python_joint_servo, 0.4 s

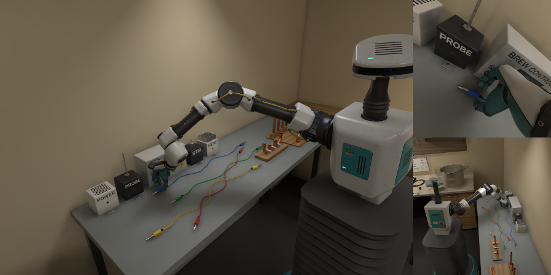R joints -45 132 68 -84 44 -80, 507 -597 27, 6 -2 -100, 9 -100 3, 32, tips 15 23 124, 24 70 126, 6 70 126, -10 40 66, -21 39 60. Torso joints 227. Base. Camera 875 294 661, -52 -75 -40, -81 59 -4
arm.servo_j([-0.790, 2.307, 1.178, -1.464, 0.776, -1.401])
arm.gripper.move(0.032)
arm.move_thumb(0.015, 0.023, 0.124)
arm.move_index(0.024, 0.070, 0.126)
arm.move_middle(0.006, 0.070, 0.126)
arm.move_ring(-0.010, 0.040, 0.066)
arm.move_little(-0.021, 0.039, 0.060)
torso.move(0.227)
base.move(0.000, 0.000, 0.000)

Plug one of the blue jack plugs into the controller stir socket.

arm.servo_j([-0.813, 2.301, 1.162, -1.440, 0.755, -1.428])
arm.gripper.move(0.033)
arm.move_middle(0.007, 0.072, 0.126)
arm.move_ring(-0.010, 0.040, 0.067)
